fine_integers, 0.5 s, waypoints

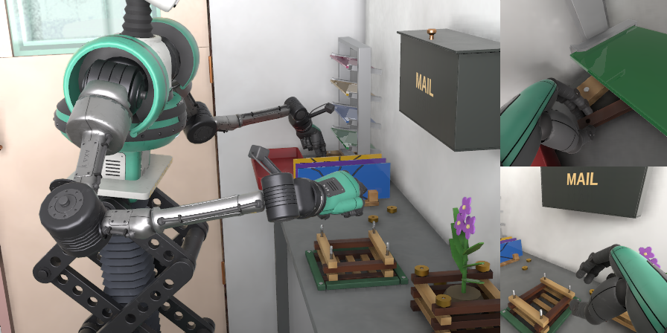R 454 -297 212, 7 70 -71, 84 34 43, 32, tips 15 23 125, 24 71 126, 6 70 125, -10 40 66, -22 39 59. L 449 680 18, 24 -4 -97, -16 -99 0, 13, tips 16 -34 123, 24 -62 125, 7 -62 125, -11 -43 56, -22 -42 50. Base. Camera 402 -1432 641, -8 95 -29, 100 8 -4
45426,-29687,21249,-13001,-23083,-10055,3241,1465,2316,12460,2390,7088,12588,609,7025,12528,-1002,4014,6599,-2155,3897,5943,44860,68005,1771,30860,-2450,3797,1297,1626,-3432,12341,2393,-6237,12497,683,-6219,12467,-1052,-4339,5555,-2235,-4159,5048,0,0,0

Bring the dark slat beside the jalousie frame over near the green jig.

45423,-29699,21267,-13000,-23084,-10055,3255,1477,2324,12461,2386,7113,12586,605,6980,12526,-1004,3996,6530,-2133,3893,5948,45285,67763,1827,30740,-3177,3847,0,1762,-5027,11804,2287,-5530,12255,611,-5417,12127,-1072,-4358,5540,-2198,-4159,5037,-9,-11,0
